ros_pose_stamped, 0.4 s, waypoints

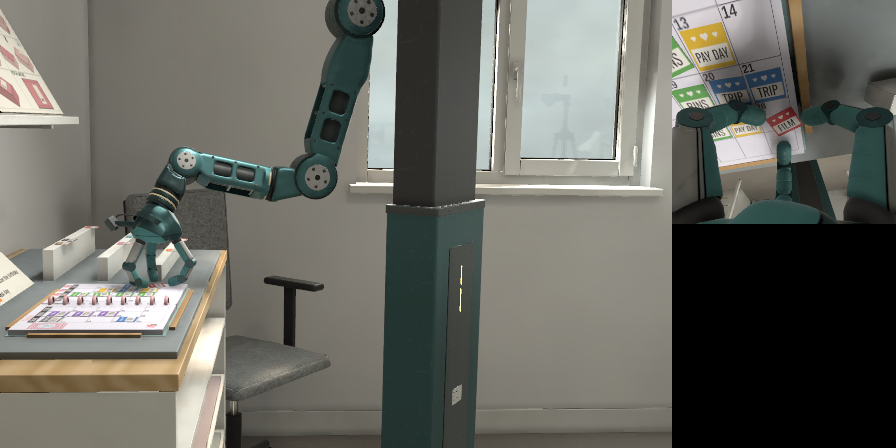R 332 316 883, 3 -3 -100, -9 -100 2, 45, tips 0 -31 136, 27 15 137, -26 15 136. Base. Camera -799 1478 1205, 52 -84 -12, -85 -53 2
pose: {position: {x: 0.3317, y: 0.3164, z: 0.8828}, orientation: {x: 0.999, y: -0.044, z: 0.015, w: 0.012}}
gripper: {position: 0.0448}
thumb: {thumb_x: 0.0000, thumb_y: -0.0309, thumb_z: 0.1363}
index: {index_x: 0.0267, index_y: 0.0154, index_z: 0.1365}
middle: {middle_x: -0.0264, middle_y: 0.0153, middle_z: 0.1364}
base: {forward: 0.0000, left: 0.0000, turn_left: 0.000}

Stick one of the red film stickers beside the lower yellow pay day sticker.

pose: {position: {x: 0.3317, y: 0.3165, z: 0.8787}, orientation: {x: 0.999, y: -0.044, z: 0.015, w: 0.012}}
gripper: {position: 0.0439}
thumb: {thumb_x: 0.0000, thumb_y: -0.0308, thumb_z: 0.1363}
index: {index_x: 0.0253, index_y: 0.0148, index_z: 0.1365}
middle: {middle_x: -0.0255, middle_y: 0.0146, middle_z: 0.1367}
